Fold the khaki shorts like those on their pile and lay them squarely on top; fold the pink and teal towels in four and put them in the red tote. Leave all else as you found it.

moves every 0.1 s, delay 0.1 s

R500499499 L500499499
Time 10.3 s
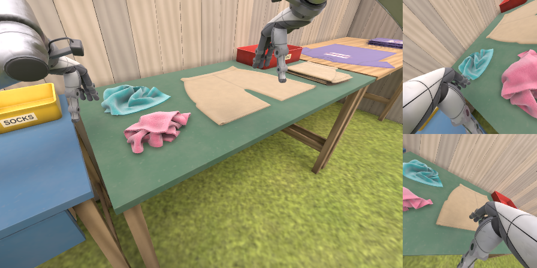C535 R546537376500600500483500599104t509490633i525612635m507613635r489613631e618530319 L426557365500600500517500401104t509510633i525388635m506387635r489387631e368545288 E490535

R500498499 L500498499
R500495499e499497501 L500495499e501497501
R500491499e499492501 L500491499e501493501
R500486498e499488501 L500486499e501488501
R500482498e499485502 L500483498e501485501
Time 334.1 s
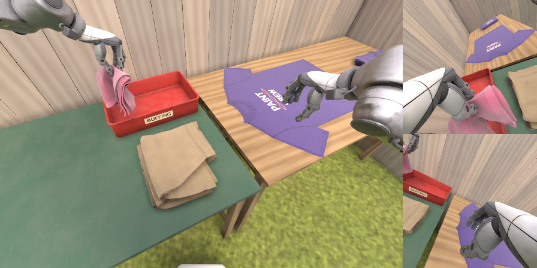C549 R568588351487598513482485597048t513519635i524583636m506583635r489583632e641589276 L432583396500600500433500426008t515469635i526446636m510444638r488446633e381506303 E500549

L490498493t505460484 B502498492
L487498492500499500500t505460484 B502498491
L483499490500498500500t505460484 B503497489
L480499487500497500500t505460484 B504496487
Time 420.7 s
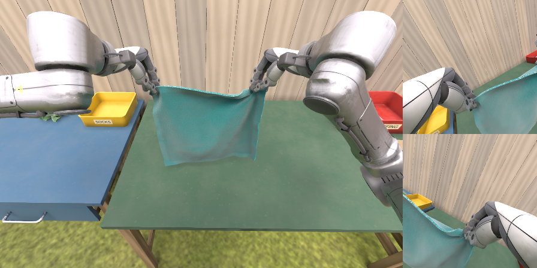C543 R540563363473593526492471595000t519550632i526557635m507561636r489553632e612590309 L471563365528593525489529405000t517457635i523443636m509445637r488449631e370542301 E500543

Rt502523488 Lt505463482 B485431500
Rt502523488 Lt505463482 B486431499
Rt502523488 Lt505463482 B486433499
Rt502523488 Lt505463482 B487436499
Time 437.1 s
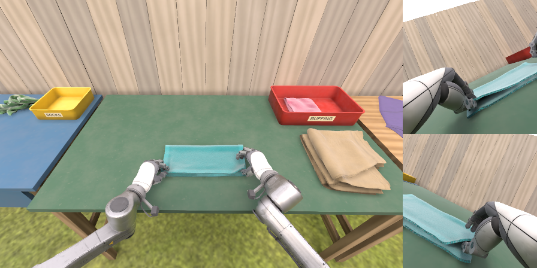C543 R543651370471580552493444582032t515527634i525575635m506575635r488576632e596642245 L467653363532573561492566425000t517457635i523443636m509445637r488449631e387630252 E500543

R503499497 Lt502482492i500506496m498501497r500491501
R504500495500500501500 Lt498506498i502490500m499487499r500484501
R503500493 L500499499501500501500t497518499i503485500m500481500r500481500
R503499491 L499499500t497522500i502483500m499484500r500487499
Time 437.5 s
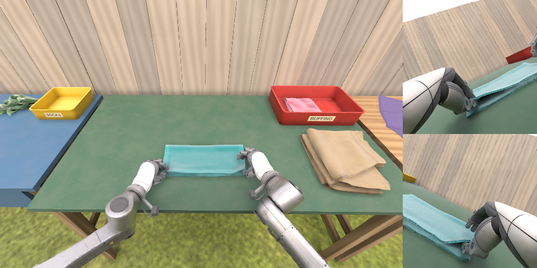C543 R544651368470580552493444582035t514525634i525576635m506576635r488577632e597642243 L467653363532573561492566425010t517461634i524435636m508435635r488434632e387630252 E500543

R502498490 L500498500499501500500t497516501m499487500r500491499
R502499490 L500497499498501500500t499506500i501494500m499494500r500493500
R503500490 L500497498497500500500i500499500
R503499489 L501498497497500500500t499503500
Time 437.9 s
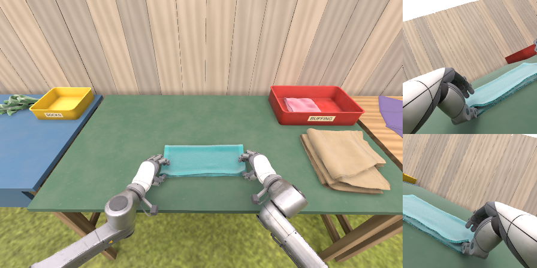C543 R545651364470580552493444582035t514525634i525576635m506576635r488577632e598642239 L466653363532574559491564424035t514474634i525423636m507423636r488424631e385628254 E500543

R502498489499499500500 L501498494497500501500
R502497490497499500500 L500496493497500501500
R502495492496500500500 L501495492496500501500
R502492494495500499500 L501493492495500500500t500499500
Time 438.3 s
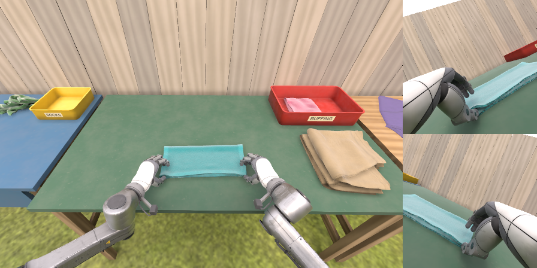C543 R546651360470581550493446584035t514525634i525576635m506576635r488577632e602641238 L467652361531577556490561421037t514477634i525423636m507423636r488423632e382625256 E500543

R500487496493500499500 L500490492494500501500
R500483498492500499500 L500485494492500501500
R500478500490500499500 L501479497489500501500
R500474502489500499500 L501474500486500502500e483465539
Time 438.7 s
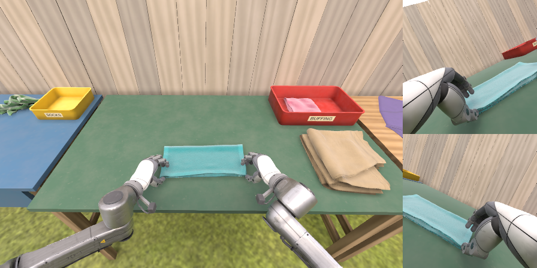C543 R546644359471587539492457590035t514525634i525576635m506576635r488577632e608637245 L467646358531584546490550414036t514475634i525423636m507423636r488423632e377618263 E500543

R500472505489500499500 L501469503485500502500e485460544
R500472507489500499500 L500467507485500502500e489459544
R500474509490500499500 L500468509486500502500e493460542
R500478508492499499500 L501474508488500502500
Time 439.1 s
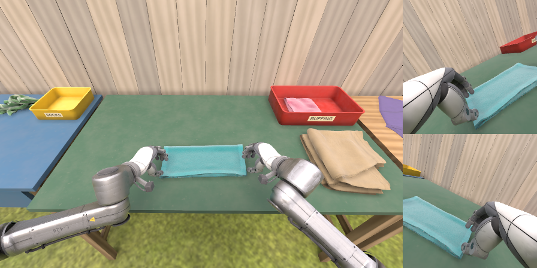C543 R546635361472592527492470595035t514525634i525576635m506576635r488577632e614630261 L467636359529591529489533406036t514475634i525423636m507423636r488423632e372601280 E500543

R500488504 L501485504
hold
L500498498500500500500
L500499499
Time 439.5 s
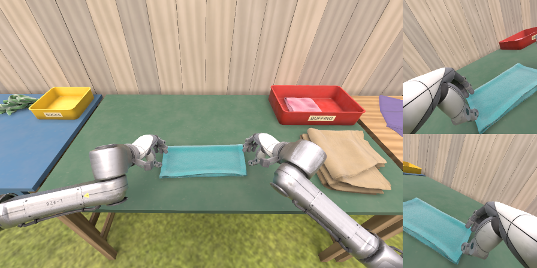C543 R546630362473594522491475596035t514525634i525576635m506576635r488577632e615627266 L467630361527594522489525404036t514475634i525423636m507423636r488423632e371596285 E500543

hold
hold
hold
hold
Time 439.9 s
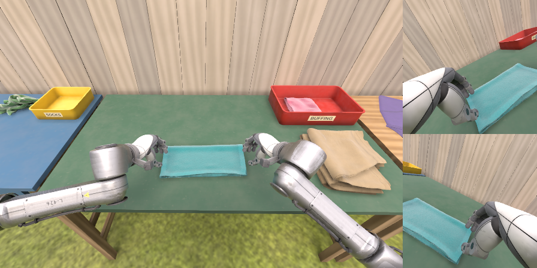C543 R546630362473594522491475596035t514525634i525576635m506576635r488577632e615627266 L467630361527594521489525404036t514475634i525423636m507423636r488423632e371596285 E500543

hold
B502498500
B511493499
R501499500 L501500500 B523485499
B530481499
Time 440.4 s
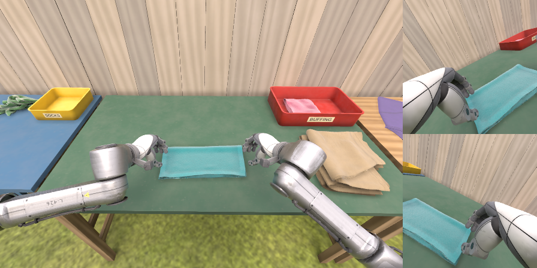C543 R547630363473594522491474596035t514525634i525576635m506576635r488577632e616627268 L467630362528594522489526404036t514475634i525423636m507423636r488423632e373597287 E500543

B526482499
B515490499
hold
hold
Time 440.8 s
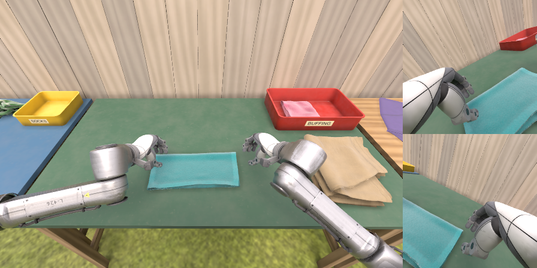C543 R546630361472594522491475596035t514525634i525576635m506576635r488577632e614627265 L467630360527594521489525404036t514475634i525423636m507423636r488423632e370596284 E500543

hold
hold
hold
hold
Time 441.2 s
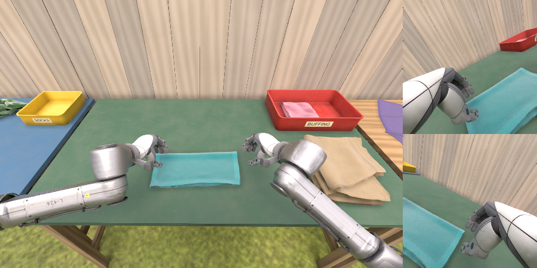C543 R546630362473594522491475596035t514525634i525576635m506576635r488577632e615627266 L467631361527594521489525404036t514475634i525423636m507423636r488423632e371597285 E500543

hold
hold
hold
hold
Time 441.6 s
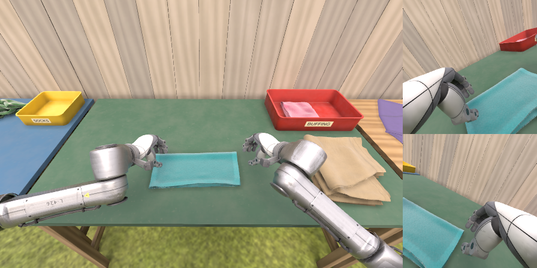C543 R546630362473594522491475596035t514525634i525576635m506576635r488577632e615627266 L467630361527594522489525404036t514475634i525423636m507423636r488423632e371597285 E500543

R500499499500498500500 L503499502500502501500
R500499497500495499500 L506498503499504501500
R499499496500492498500 L509497505499507502500
R498499495500490498500 L512497508499510503500
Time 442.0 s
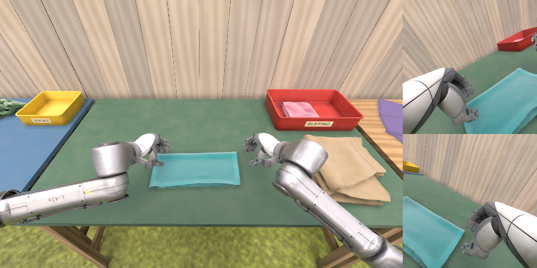C543 R546630362473594520484475596035t514525634i525576635m506576635r488577632e617625266 L469630362527594519483524404036t514475634i525423636m507423636r488423632e372595288 E500543

R498499495500487497500 L516496510498513504500
R498500494500485497500 L519496511498514505500
R498500494500485497500 L520497511498514505500
R498499494500485497500 L520497510498514504500
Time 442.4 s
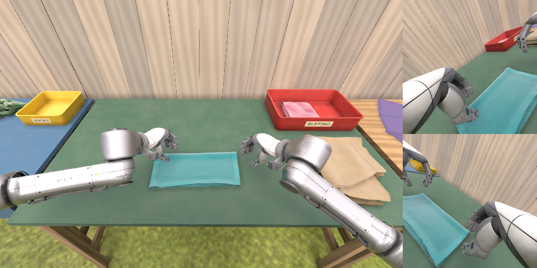C543 R545631359474595515464476590035t514525634i525576635m506576635r488577632e624618268 L476629367523597511463520409036t514475634i525423636m507423636r488423632e376587297 E500543

R498499495500485497500 L521497510497514504500
R497499495500484497500 L521497510497514504500
R497500495500484497500 L522498510498515504500
R497500496500485497500 L523498509498515505500e520476527
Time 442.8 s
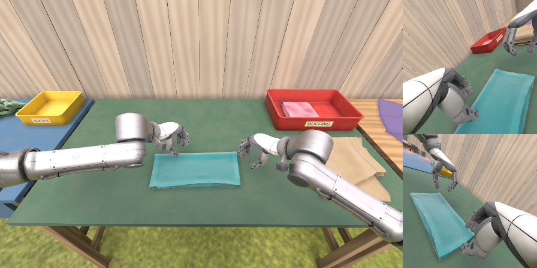C543 R544631357476597509444479580035t514525634i525576635m506576635r488577632e630609272 L485629371519598503443513419036t514475634i525423636m507423636r488423632e382579308 E500543

R497500496500485497500 L523498508498514505500e523476527
R497500496500485497500 L524498508498514504500e525477526
R497500497500485497500 L524499507498514504500
R496500498501485497500 L526498507499514504500
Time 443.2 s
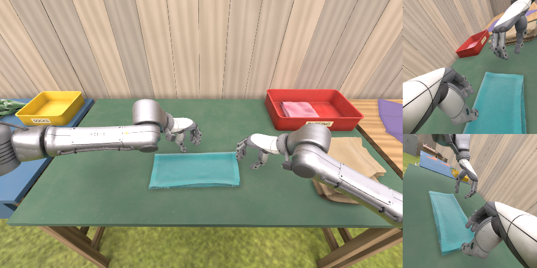C543 R542631356480598504425482563035t514525634i525576635m506576635r488577632e634601277 L497629375511599496425505434036t514475634i525423636m507423636r488423632e392569319 E500543

R496501498501486498500 L529499506500515504500
R496502497501486498500 L532501506501515504500
R495503497501486498500 L535503506501515504500
R494504498502486499500 L537504506501515504500
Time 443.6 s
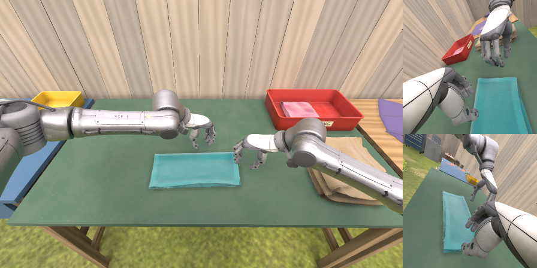C543 R540633355482598502413483546035t514525634i525576635m506576635r488577632e634596282 L510630378503600495412501453036t514475634i525423636m507423636r488423632e407564327 E500543

R494506498502487499500 L538507506501515504500
R495507498501487498500 L538508506501515504500
R495508498501486498500 L537510505502515504500
R494509498502486498500 L535511504502514504500
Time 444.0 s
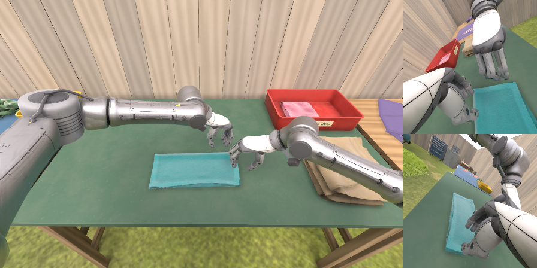C543 R539636354484599501406485529035t514525634i525576635m506576635r488577632e632594286 L524634380497600496404496471036t514475634i525423636m507423636r488423632e427563333 E500543

R494511498502487498500 L531513503501514504500
R495513498501487498500 L526513503501515504500
R497514498501486498500 L519515502502515504500
R497515499502487498500 L512518500502514504500
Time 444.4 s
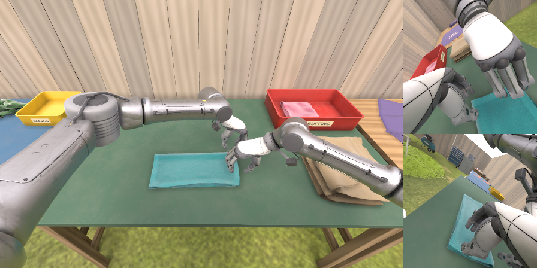C543 R537643354487599500401487507035t514525634i525576635m506576635r488577632e628594291 L536642382489599499401489494036t514475634i525423636m507423636r488423632e445567334 E500543

R498520499501491498500 L506522499501510502500
R498523499 L502524498501505501500e518514495
R499522498 L499522498
R500518498 L498518499
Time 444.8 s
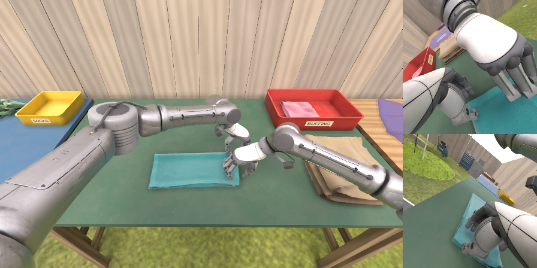C543 R537651354488599499401488501035t514525634i525576635m506576635r488577632e625597291 L538650382488599500401488501036t514475634i525423636m507423636r488423632e453572332 E500543

R499510499 L499510499
hold
hold
hold
hold
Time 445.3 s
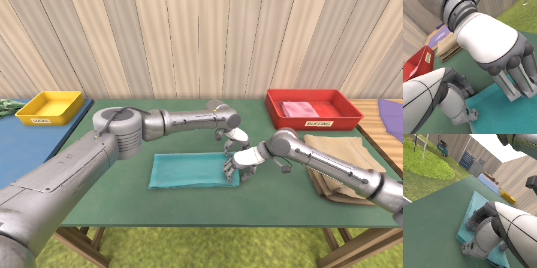C543 R537654354488599500401488502035t514525634i525576635m506576635r488577632e625599291 L538653382488599500401488501036t514475634i525423636m507423636r488423632e454574332 E500543

hold
L498499498
R498499499 L497498498
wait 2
L499499498
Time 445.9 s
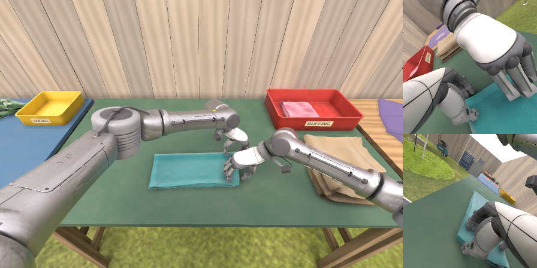C543 R536654354488599500401488502035t514525634i525576635m506576635r488577632e624599291 L537653382488599500401488501036t514475634i525423636m507423636r488423632e453574332 E500543

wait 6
L499500498
R499501499 L499502498
R499503499 L498504499
R499503499 L498504499
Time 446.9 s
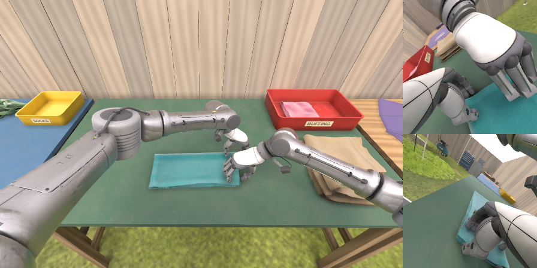C543 R536655354488599500401488502035t514525634i525576635m506576635r488577632e624599291 L537654382488599500401488501036t514475634i525423636m507423636r488423632e453575331 E500543

R499502499 L498503499
R499501499 L498502498
R499501499 L499502498
R498502499
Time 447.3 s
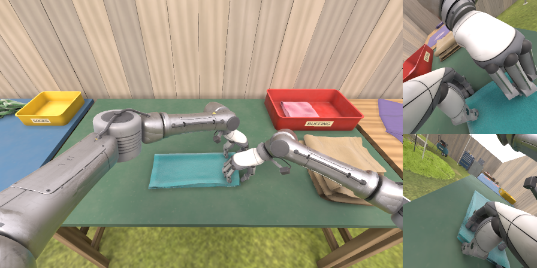C543 R536656354488599500401488502035t514525634i525576635m506576635r488577632e624600291 L537656382488599500401488501036t514475634i525424636m507423636r488423632e454576331 E500543

hold
R499501499
Ri499501500m500501501 L498501499
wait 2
R499502499i500501500 Lt500499500
hold
Rt500500501 Li500499500
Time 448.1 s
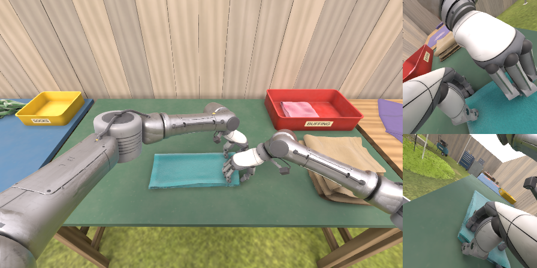C543 R536656354488599500401488502035t514525634i524577635m506576635r488577632e624600292 L537656382488599500401488501035t514475634i525424635m507423636r488423632e454576331 E500543

R499501499 L499502499
Ri501501500m501501500
R499502499 Li500499500
L498501499
Rm500501500
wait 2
R499502499500499501500t501505499i500498500m500497500r500496499 L499501499500500501500t500497500i500502500m500503500r500504500
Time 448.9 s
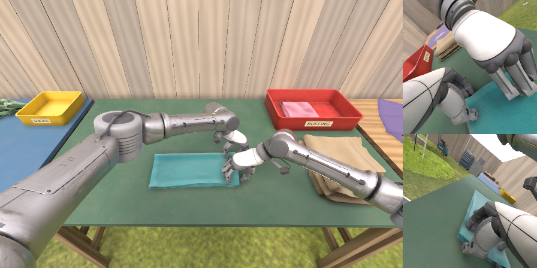C543 R536656354488599500401488502035t514525635i525577635m507577635r488577632e624600292 L537656382488599500401488501035t514475634i525424635m507424635r488423632e454576331 E500543

R499501499501499502500t501506499i500496500m500495500r500494499 L499501499500500502500t501495500i500504500m500505500r500506500
R499501499501499503500t501506500 L498502499500500503500m500505500
R498501499500500503500i500496500m500495500r500496500 L496502499500500503500t501495500i500504500m500505500r500506500
R497501499500500503500t500503500i500496500m500495500r500496500 L495502498500500503500t501496500i500504500m500505500r500506500
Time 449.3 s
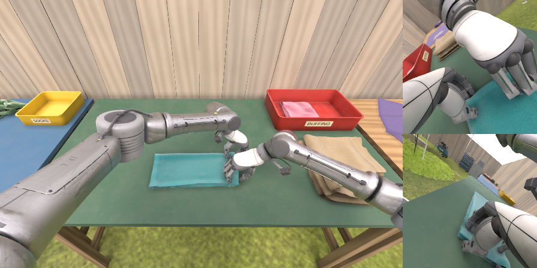C543 R536656354485599501401485501026t515530634i525573635m507572635r488571631e624601291 L537656382485599500401485501027t515471634i525427635m506429635r488429632e455576331 E500543

R496502499500500503500t501504500i500496500m500495500r500496500 L495501498500500503500t501496500m500505500r500506500
R496502499500500503500t501505500i500495500m499495500r500496500 L495501499500500503500t501496500i500503501m500505500r500506500
R497502498500500503500i500495500m499495500r500496500 L496501499500500504500t501496500i500503501m500505500r500506500
R497501498500500504500t501505500i500495500m500494500r500496500 L496502499500500504500t501496500i500504500m500505500r500506500
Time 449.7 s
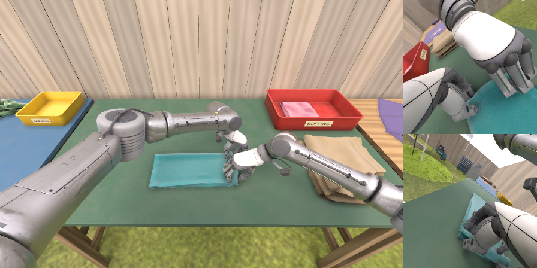C543 R535656355481598501402481501017t516534634i525568635m506567636r488566631e624602290 L535656382481598500402481501017t516467634i525430636m506435636r488437632e456575332 E500543

R496501499499500504500t501505500i500495500m500494500r500496500 L496502499500500505500t501496500i500506500m500506500r500506500
R496502499500500505500t501505500i500495500m500494499r500496500 L495501499500500505500t501495500i500505500m500506500r500506500
R497501499500500505500t501505500i500495500m500494499r500496500 L495501499500500506500t501495500i500504500m500506499r500506500
R497502498500500506500t501506499i499495500m500493499r500496500 L496501499500500507500t501494500i500505500m500507499r500506499
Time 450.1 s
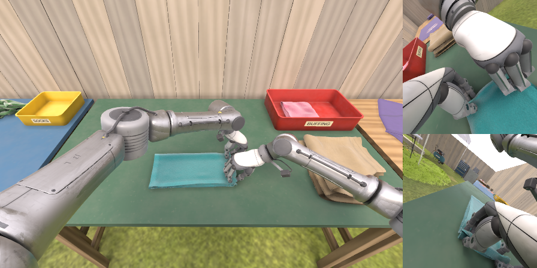C543 R534655355474596501404474501009t516536635i525561636m507562636r489560631e624603289 L534656382473596500404473501009t516464635i525437635m507441636r488445632e459574331 E500543

R497502498500500508500t501503499i499495500m500498499r500496500 L497501499500500508500t501493500i500505500m500507499
R497502498500500509500i500494500r500496500 L496501499501500509500t501497499i500505500m500507499
R497503499500500509500i500494500r500495500 L496502499501500509500i500506500m500503498
R497502499500500506500i500493499r500495500 L496502499500500507500i500506500
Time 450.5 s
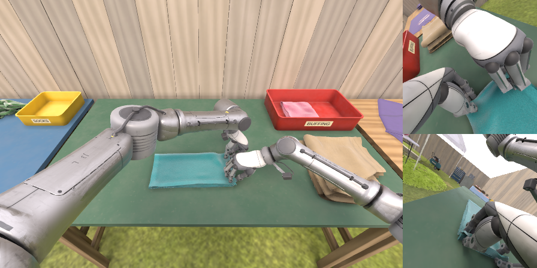C543 R533655355463593501407463501007t516536635i526557636m507562636r488557632e623606286 L533656382463593500407463501007t516466636i525442636m507443637r488448631e465572331 E500543

R498502498500499503500t501508498i499495498m500497499 L498500499i500506499
Rt502521493i497489495m500494497 L497500499t502489497i499503498m499504498
Rt504532487i496484492m499491496 Lt503476493i497509496m499508497
R498502498t505536484i496483491m499490496r500498500 L498500499t504465487i496515493m499511495
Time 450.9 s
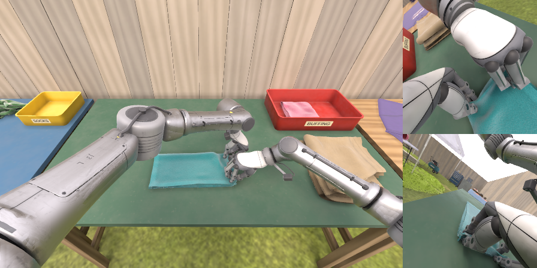C543 R533655354461592501408461500003t516537635i527553635m506558634r488554632e623607285 L533656382461592500408461502004t516464635i525444636m507443636r488448631e467572330 E500543

Rt505536484r500498500 Lt505463484i496518491m499512494
Rt505536484 Lt505464484i496519491m499513494
Rt504534485i496480491 Lt504464484
Rt504534485 L498500499t504465484
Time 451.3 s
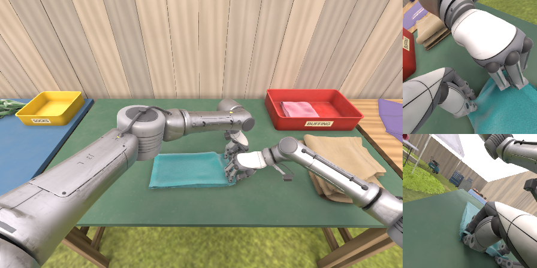C543 R532655354461592501408461500002t517540634i524557636m506558635r488553632e623607285 L533656382461592500408461502002t516462635i524444636m507443637r488448631e467572330 E500543

R499500499t504533485 Lt505464484
Rt504533485i494479491m500491496 Lt505464484i497520491m499513493
Rt504533485 Lt505464484
R499499498t504534485 L498498499501499499500t505464484
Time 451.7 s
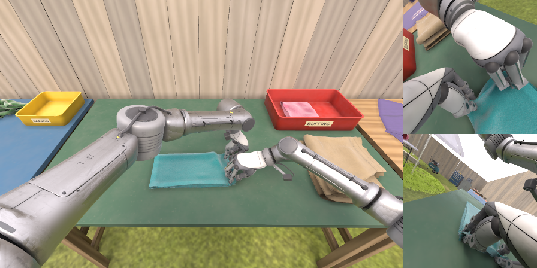C543 R532655354461592501408461500001t517539634i527555636m506558635r488553632e623607285 L533656382461592500408461501002t516462635i524444636m508443637r488448631e467572330 E500543

R498495498499501499500t504535484m500490495 L497494499501499498500t505464484m498514493
R497489499499501497500t504535484 L495488499500500497500t505464484
R495483499500500495500t504535484i493480490 L494481499500500495500t505464484
R492478498500500494500t504535484 L492476499500500494500t505464484
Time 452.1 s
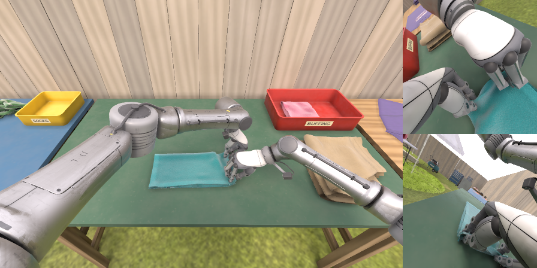C543 R531651354465594500406465501001t517540634i527556636m507558635r488553632e623605286 L531651382466594500406466501002t516462635i524444636m508443637r488448631e461570332 E500543

R490475499500501493500t504535484 L490472499501500493500t505464484
R488473499500500493500t504535484 L488470499501500493500t505464484
R486472499500500493500t504534484 L485470499500500493500t505464484e471485505
R484472498499500494500t504534484 L483471499499499493500t505464484
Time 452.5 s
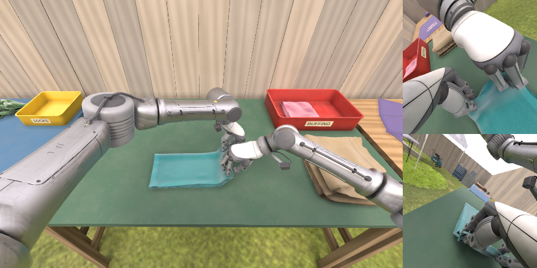C543 R528641354474597500403474501001t517541634i527556636m507559635r488553632e624598292 L528641382474596501404474500002t516462635i525444636m508442637r488448631e447564334 E500543

R482472498500500494500t504534484i493478490 L481472499500499493500t505464484
R480474498500499493500t504534484 L479475498500500493500t505464484
R479478498500499493500t504534484 L477478498499500493500t505464484i496521491
R477481498500500494500t504535484 L476481498499500493500t505464483
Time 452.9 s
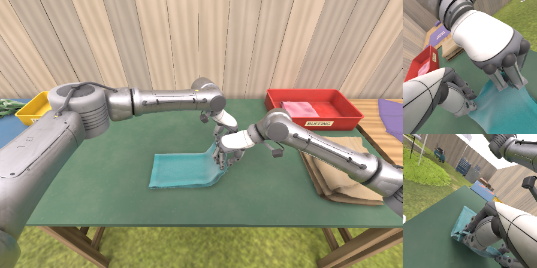C543 R520631354484599499401484501001t517540635i526556636m507558635r488553632e620593301 L520631381483599501401483500002t517461635i524443636m508442638r488448631e433560334 E500543

R476484498500500494500t504535484 L474483499500500493500t505464483
R474486498500499494500t504535484 L473485498500499493500t505464483i496522490
R472487498500499494500t504535484 L471487498500499494500t505464483m498516492
R471489498500500494500t504535484 L470489499500500494500t505464483e471500492
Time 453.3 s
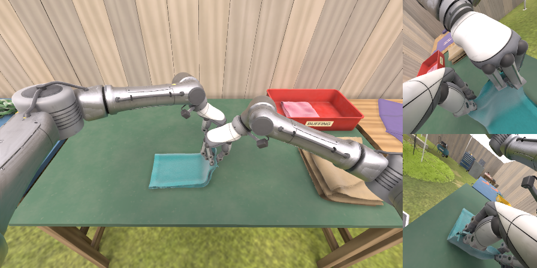C543 R509625354494600499400494500001t517540635i526556636m507558635r488553632e612589310 L508625381494600501400494499002t517461635i525444636m509442638r488448631e418559332 E500543

R474491498501500494500t504535484 L472491498500500494500t505464483e475500493
R478494498501500496500t504535484 L477494498499500495500t505464484
R483497498500500497500t504535484 L483496498499500497500t505464484
R489498499t504535484 L489498499500500498500t505464484
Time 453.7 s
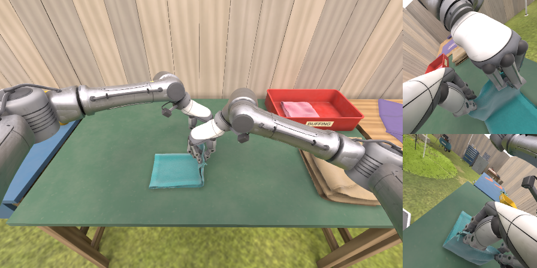C543 R501623353499600499400499500001t517540635i526556636m507558635r488553632e603587316 L501623381500600500400500499002t517461635i525444636m510442638r488448631e409559328 E500543

Rt504535484 L495498499t505464484
Rt504535484 Lt505464484
Rt504535484 Lt505464484
Rt504535484 Lt505464484
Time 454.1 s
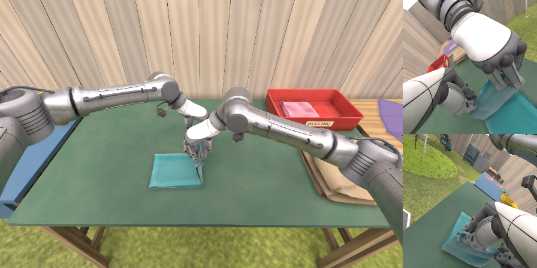C543 R500623353500600499400500500001t517540635i526556636m507558635r488553632e602587317 L499623381500600500400500499002t517461635i525443636m510442638r488448631e407560328 E500543

Rt504535484 Lt505464484
Rt504535484 Lt505464484
Rt504535484 L501500499t505464484
R501499498t504535484 Lt505464484
Rt504535484 Lt505464483
Rt504535484 Lt505464483
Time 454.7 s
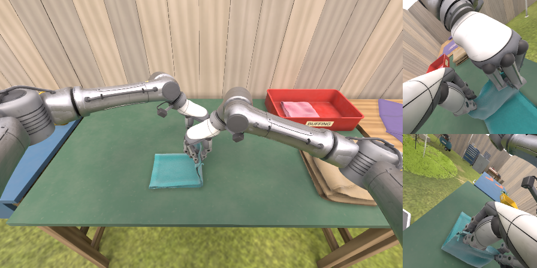C543 R500623353500600499400500500001t517540635i526556636m507558635r488553632e602587317 L500623381500600500400500499002t517460635i525443636m510441638r488448631e407560328 E500543

Rt504535484 Lt505464483
Rt504535484 Lt505464483
R499500499t504535484 L499499499t505464483
R495500498500500498500t504535484 L495500499500500499500t505464483
R491501498500500497500t504535484 L490500499500500497500t505464483
R484502498501499495500t504535484m498489495 L483502499500500495500t505464483
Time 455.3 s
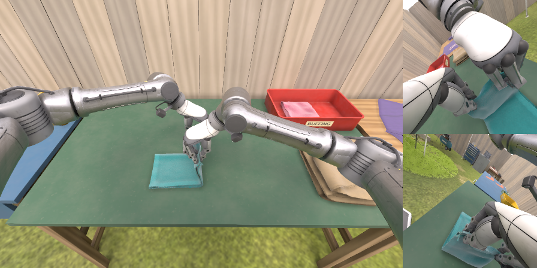C543 R498623353502600499400502500001t517540635i526556636m507558635r488553632e599586318 L498623381502600500400502499002t517460635i525443637m510441638r488448631e405560327 E500543

R478504498501499493500t504535484 L477504498500500493500t505464483
R472506497501500491500t504535484m499489495 L473506498500500491500t505464483
R470508497501500490500t504535483 L470508498500500491500t505464483
R470510497501499490500t504535483 L470510498500500490500t505464483e479517484
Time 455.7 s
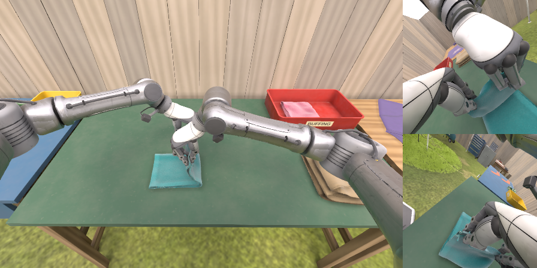C543 R487626353516599500401516498000t517540635i526555636m507558635r488553632e587584324 L486626380515599500401515498002t517460635i525443637m510441638r488448631e395566321 E500543

R471512497501499490500t504535483 L471511499500500490500t505464483
R473513497501500490500t504535483 L472513499500500491500t505464483
R475515497501500491500t504535483 L474515498500500491500t505464483
R476517497500500492500t504535483 L476518499500500491500t505465483
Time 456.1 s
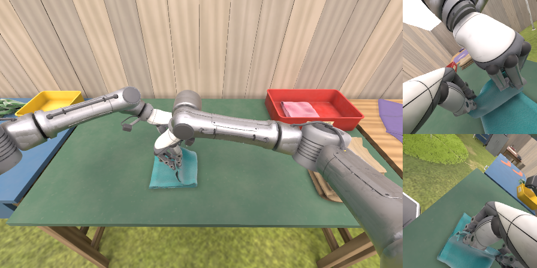C543 R476633352529596500404529498000t517540635i526555636m507558635r488553632e570583328 L475632380529596501404529498002t517460635i525443637m510441639r488448631e387574313 E500543

R477520497500500492500t504535483 L477520499500500492500t504465484m495518491
R477522498501500492500t504535483 L478522499500500492500t504465484
R478523498501500492500t504535483 L479523499501500492500t504465484
R479522498501500493500t505535483 L480523498501500493500t504465484e502521491
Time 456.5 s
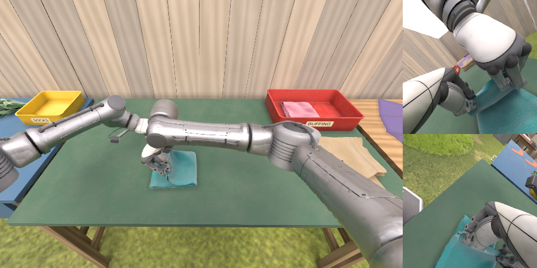C543 R468641352540592500408540498000t517540635i526555636m507558635r488553632e555583328 L467640380539592501408539498001t517459635i525443637m507441639r488448631e385584307 E500543

R481522497501500494500t505535483 L481523498500500494500t504465484e505519494
R484521498501500495500t505536483 L483521499500500495500t504465484e507517496
R486519498501500496500t505536483 L486519498500500496500t504465484e507516498
R490515498t505536483 L490514499500500497500t504465484e507511500
